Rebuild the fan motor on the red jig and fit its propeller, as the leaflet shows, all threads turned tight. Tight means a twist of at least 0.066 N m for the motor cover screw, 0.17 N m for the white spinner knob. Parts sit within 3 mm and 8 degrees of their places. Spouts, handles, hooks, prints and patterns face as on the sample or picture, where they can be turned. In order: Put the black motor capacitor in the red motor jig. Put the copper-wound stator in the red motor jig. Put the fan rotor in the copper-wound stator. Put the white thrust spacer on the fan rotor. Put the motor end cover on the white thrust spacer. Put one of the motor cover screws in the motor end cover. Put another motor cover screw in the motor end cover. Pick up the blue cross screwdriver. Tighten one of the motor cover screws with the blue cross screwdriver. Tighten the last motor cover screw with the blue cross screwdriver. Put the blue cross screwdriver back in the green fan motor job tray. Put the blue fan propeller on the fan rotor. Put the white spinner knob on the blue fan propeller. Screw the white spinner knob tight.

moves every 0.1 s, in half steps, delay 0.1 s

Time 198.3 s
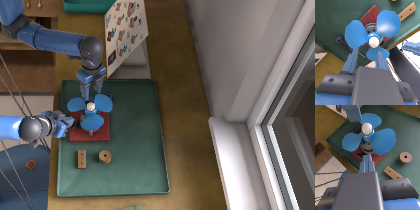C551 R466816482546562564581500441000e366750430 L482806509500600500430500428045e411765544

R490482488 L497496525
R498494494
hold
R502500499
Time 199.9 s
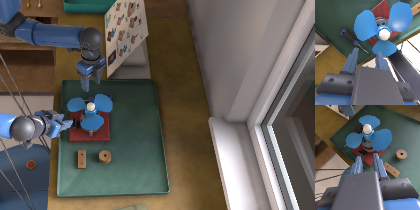C551 R463811478546562564581500442030e361747437 L481805515500600500435500424045e409765545

hold
hold
hold
hold
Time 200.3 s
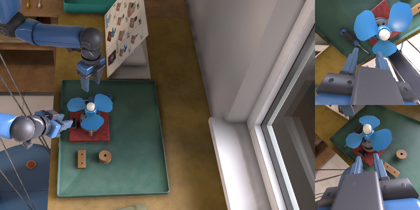C551 R463811478546562564581500442030e361747437 L481805515500600500435500424045e409765545

done
